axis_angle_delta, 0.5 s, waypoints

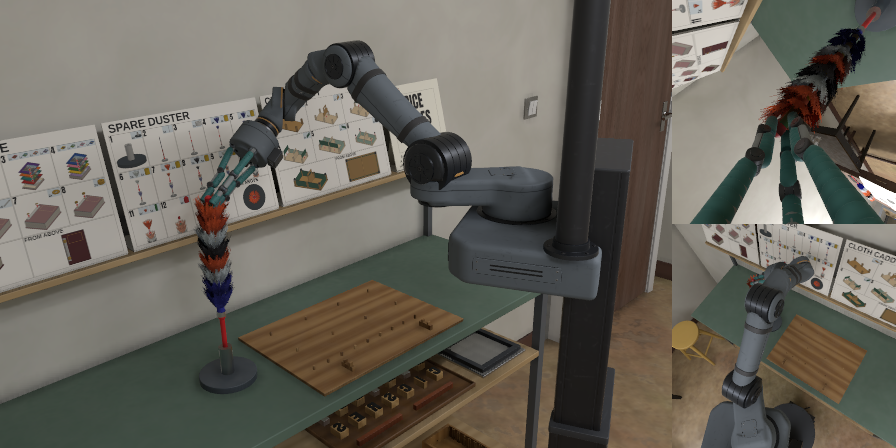R 692 136 449, 23 78 -59, -14 -57 -81, 18. Base. Camera -136 1270 888, 40 -85 -35, -91 -41 -4

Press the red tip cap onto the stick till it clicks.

position: -0.1 0.0 -0.5; rotation: 0.28 0.96 -0.06 0.5; gripper: 3.6
base: 0.0 0.0 0.0
